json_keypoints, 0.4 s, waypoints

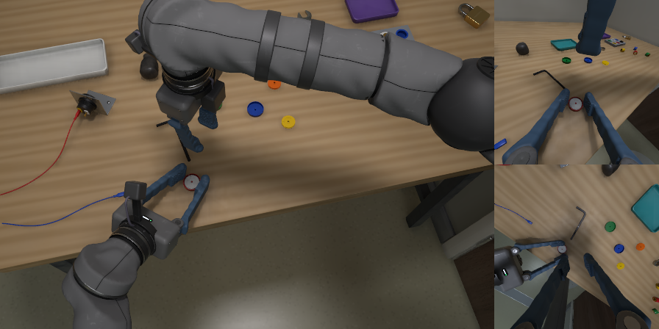R 686 -46 119, 0 0 -100, 34 -94 0, 31. L 670 1 20, 30 -83 -47, -94 -34 0, 30. Camera 371 136 801, 30 -27 -92, -67 -74 0
{"right": {"points": [686.6, -46.2, 239.5, 677.5, -21.9, 119.5, 695.0, -70.1, 119.4]}, "left": {"points": [633.8, 100.6, 76.0, 646.3, -7.6, 19.6, 693.8, 9.7, 19.6]}}

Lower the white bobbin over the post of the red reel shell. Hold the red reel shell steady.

{"right": {"points": [686.8, -46.8, 239.7, 677.7, -22.8, 119.7, 695.1, -71.0, 119.7]}, "left": {"points": [633.8, 100.5, 76.0, 637.4, -10.9, 19.5, 702.8, 12.9, 19.6]}}
